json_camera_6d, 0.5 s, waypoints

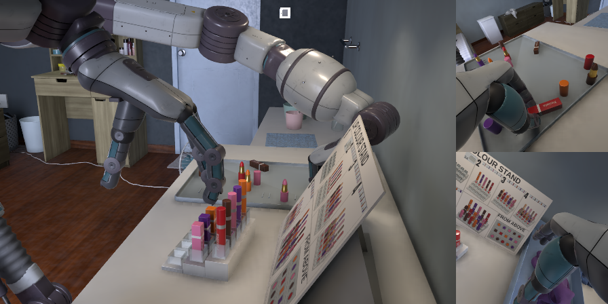R -88 38 587, 0 96 29, 97 7 -22, 119, tips 21 -14 152, 30 130 154, 6 130 155. L 270 93 1178, 16 83 53, 86 15 -48, 5, tips 21 -39 154, 24 -74 155, 8 -54 93. Base. Camera 462, 0 -96 -30
{"right": {"position": [-0.088, 0.038, 0.587], "rotation": [0.228, -0.285, 0.931, 0.974, 0.066, -0.219], "gripper": 0.119, "thumb": [0.021, -0.014, 0.152], "index": [0.030, 0.130, 0.154], "middle": [0.006, 0.130, 0.155]}, "left": {"position": [0.270, 0.093, 1.178], "rotation": [0.481, -0.535, 0.695, 0.863, 0.147, -0.483], "gripper": 0.005, "thumb": [0.021, -0.039, 0.154], "index": [0.024, -0.074, 0.155], "middle": [0.008, -0.054, 0.093]}, "base": [0.000, 0.000, 0.000]}

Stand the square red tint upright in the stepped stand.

{"right": {"position": [-0.088, 0.038, 0.587], "rotation": [0.228, -0.287, 0.930, 0.974, 0.067, -0.218], "gripper": 0.119, "thumb": [0.021, -0.014, 0.152], "index": [0.030, 0.130, 0.154], "middle": [0.006, 0.130, 0.155]}, "left": {"position": [0.269, 0.064, 1.169], "rotation": [0.481, -0.535, 0.695, 0.863, 0.148, -0.483], "gripper": 0.000, "thumb": [0.022, -0.046, 0.151], "index": [0.025, -0.067, 0.153], "middle": [0.008, -0.054, 0.085]}, "base": [0.000, 0.000, 0.000]}
